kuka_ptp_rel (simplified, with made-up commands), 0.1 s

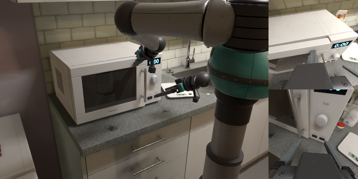R joints -44 17 13 120 -11 -23 39, 296 -343 108, 83 -24 -50, -29 -96 -2, 80. L joints 91 -12 -116 88 -153 47 -86, 420 -281 265, 58 -58 -57, -71 -70 0, 0. Torso joints 485. Camera 74 678 573, 32 -86 -40, -94 -35 0

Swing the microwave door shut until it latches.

R: PTP_REL {A1 -0.07, A2 -0.14, A3 -0.02, A4 0.15, A5 -0.13, A6 -0.03, A7 -0.05}
L: PTP_REL {A1 -0.01, A2 -0.29, A3 -0.03, A4 -0.86, A5 0.35, A6 -0.53, A7 -0.34}
